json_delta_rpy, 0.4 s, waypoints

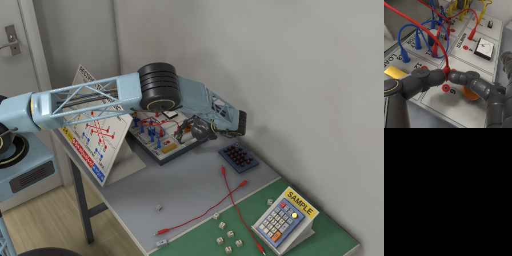R 713 -59 80, -26 82 -51, 92 37 13, 3, tips 0 -16 158, 30 93 177, 0 11 161, -30 93 177. Base. Camera -204 -1207 1358, 49 58 -65, 76 -64 1

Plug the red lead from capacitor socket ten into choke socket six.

{"arm": {"position": {"x": 3.6, "y": -8.5, "z": -6.7}, "rotation": {"roll": 2.9, "pitch": 0.4, "yaw": 0.0}, "grip": 0.00, "thumb": {"thumb_x": 0.0, "thumb_y": 10.0, "thumb_z": -6.9}, "index": {"index_x": 0.0, "index_y": 0.6, "index_z": -0.6}, "middle": {"middle_x": 0.0, "middle_y": -15.1, "middle_z": -9.1}, "ring": {"ring_x": 0.0, "ring_y": 1.9, "ring_z": -0.9}}}
